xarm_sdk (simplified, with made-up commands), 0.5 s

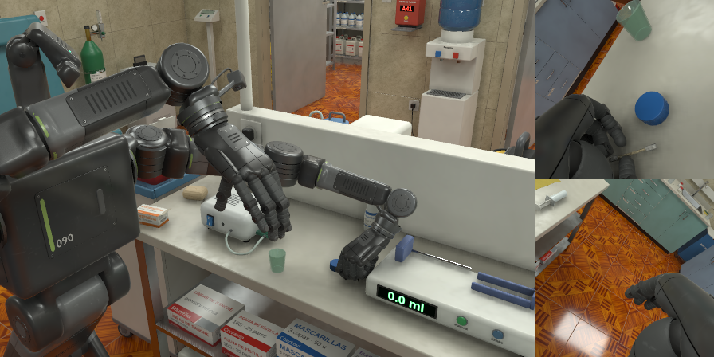R 473 38 393, 0 0 -100, 100 0 0, 96, tips 15 -12 123, 21 106 124, 4 106 125, -13 107 122, -28 104 102. L 429 482 -3, 1 0 -100, 55 84 0, 4, tips 18 -33 106, 18 -61 108, 6 -44 74, -10 -41 66, -21 -39 59. Camera 893 -465 750, -55 72 -42, 80 60 -3
right.set_servo_cartesian([472.9, 38.2, 392.8, -179.9, 0.1, 90.0])
right.set_gripper_position(850)
right.move_thumb(14.9, -12.0, 123.1)
right.move_index(21.1, 105.6, 124.2)
right.move_middle(3.9, 106.3, 125.3)
right.move_ring(-12.6, 106.7, 121.6)
right.move_little(-28.2, 104.3, 102.2)
left.set_servo_cartesian([428.6, 481.7, -3.3, 179.8, 0.2, 146.8])
left.set_gripper_position(36)
left.move_thumb(17.7, -33.2, 105.9)
left.move_index(18.2, -60.9, 108.2)
left.move_middle(6.4, -43.6, 74.0)
left.move_ring(-9.8, -40.5, 65.6)
left.move_little(-21.2, -39.0, 59.3)

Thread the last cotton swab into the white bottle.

right.set_servo_cartesian([473.0, 38.4, 392.8, -180.0, 0.0, 90.0])
left.set_servo_cartesian([429.2, 481.6, -5.7, 179.8, 0.2, 146.8])
left.set_gripper_position(0)
left.move_thumb(17.7, -37.2, 105.9)
left.move_index(18.4, -55.2, 107.6)
left.move_middle(6.4, -43.7, 74.0)
left.move_ring(-9.9, -40.5, 65.2)
left.move_little(-20.9, -39.2, 59.3)
